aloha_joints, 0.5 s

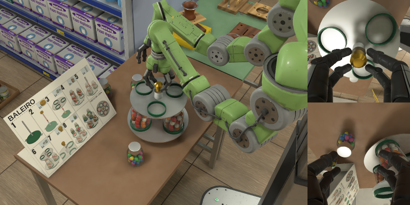R joints 20 19 29 60 149 137 -44, 586 -295 180, 11 31 -94, -93 36 1, 79, tips 19 -48 146, 18 48 147, -18 47 146, -18 -47 147. L joints -37 16 50 50 112 157 146, 486 -107 255, 0 0 -100, -100 4 0, 27, tips 19 22 146, 18 -21 147, -18 -21 146, -18 22 146. Torso joints 814. Base. Camera 206 823 1197, 21 -65 -73, -95 -31 0
[-0.646, 0.279, 0.876, 0.877, 1.948, 2.747, 2.552, 0.22, 0.019, 0.022, 0.146, 0.018, -0.021, 0.147, -0.018, -0.021, 0.146, -0.018, 0.022, 0.146, 0.350, 0.332, 0.514, 1.046, 2.594, 2.386, -0.776, 0.63, 0.019, -0.048, 0.146, 0.018, 0.048, 0.147, -0.018, 0.047, 0.146, -0.018, -0.047, 0.147, 0.814, 0.000, 0.000, 0.000]

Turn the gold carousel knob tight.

[-0.646, 0.269, 0.903, 0.845, 1.983, 2.708, 2.454, 0.10, 0.019, 0.014, 0.146, 0.018, -0.014, 0.147, -0.018, -0.013, 0.146, -0.018, 0.014, 0.146, 0.350, 0.337, 0.499, 1.055, 2.595, 2.385, -0.776, 0.63, 0.019, -0.048, 0.146, 0.018, 0.047, 0.147, -0.018, 0.047, 0.146, -0.018, -0.047, 0.147, 0.816, 0.000, 0.000, 0.001]
